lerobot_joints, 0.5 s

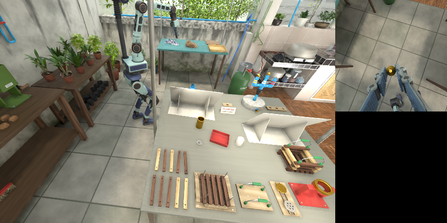R joints 21 8 23 93 -3 61 2, 552 -6 420, 33 1 -94, -1 -100 -1, 24. Torso joints 363. Base. Camera -513 -1555 864, 40 63 -67, 86 -51 4
{"j1.pos": 21.5, "j2.pos": 7.7, "j3.pos": 22.8, "j4.pos": 92.7, "j5.pos": -3.2, "j6.pos": 60.8, "j7.pos": 2.5, "grip.pos": 17, "t1.pos": 362.8, "forward.pos": 0.0, "left.pos": 0.0, "turn_left.pos": 0.0}

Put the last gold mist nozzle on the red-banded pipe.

{"j1.pos": 21.5, "j2.pos": 7.9, "j3.pos": 22.8, "j4.pos": 92.6, "j5.pos": -3.2, "j6.pos": 60.9, "j7.pos": 2.5, "grip.pos": 14, "t1.pos": 362.8, "forward.pos": 149.7, "left.pos": 40.4, "turn_left.pos": -13.0}
